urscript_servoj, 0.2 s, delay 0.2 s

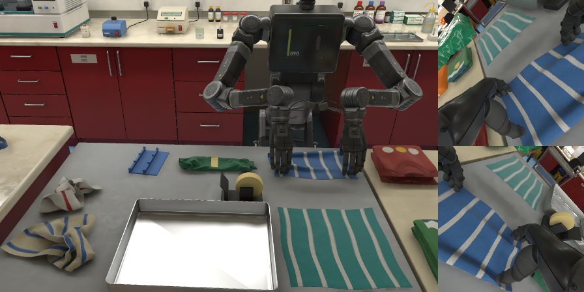R joints 48 25 -50 97 31 -90 44, 509 -110 825, -18 -2 -98, 98 7 -18, 88, tips 15 -4 124, 21 99 125, 4 98 126, -13 99 121, -28 99 105. L joints 54 27 -59 97 35 -87 52, 510 99 823, -17 1 -98, -98 5 17, 84, tips 15 3 124, 21 -96 125, 4 -95 125, -13 -97 122, -28 -97 106. Torso joints 277. Base. Camera 1604 -273 1520, -86 -5 -51, -5 100 0
servoj([0.8433, 0.4311, -0.8640, 1.7005, 0.5478, -1.5693, 0.7653]) # right
rq_move(21) # right
set_thumb([0.015, -0.004, 0.124]) # right
set_index([0.021, 0.099, 0.125]) # right
set_middle([0.004, 0.098, 0.126]) # right
set_ring([-0.013, 0.099, 0.121]) # right
set_little([-0.028, 0.099, 0.105]) # right
servoj([0.9501, 0.4690, -1.0338, 1.6905, 0.6155, -1.5120, 0.9035]) # left
rq_move(32) # left
set_thumb([0.015, 0.003, 0.124]) # left
set_index([0.021, -0.096, 0.125]) # left
set_middle([0.004, -0.095, 0.125]) # left
set_ring([-0.013, -0.097, 0.122]) # left
set_little([-0.028, -0.097, 0.106]) # left
set_torso([0.277])
set_base([0.000, 0.000, 0.0000])

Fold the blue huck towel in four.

servoj([0.8081, 0.4530, -0.8714, 1.7406, 0.4988, -1.5222, 0.7845]) # right
rq_move(5) # right
set_thumb([0.015, -0.006, 0.124]) # right
set_middle([0.005, 0.108, 0.125]) # right
set_ring([-0.013, 0.100, 0.121]) # right
set_little([-0.028, 0.100, 0.105]) # right
servoj([0.9204, 0.4878, -1.0438, 1.7305, 0.5587, -1.4809, 0.9345]) # left
rq_move(13) # left
set_thumb([0.015, 0.004, 0.124]) # left
set_index([0.021, -0.098, 0.125]) # left
set_middle([0.004, -0.106, 0.125]) # left
set_ring([-0.013, -0.098, 0.122]) # left
set_little([-0.028, -0.098, 0.105]) # left
set_base([0.000, 0.000, 0.0001])
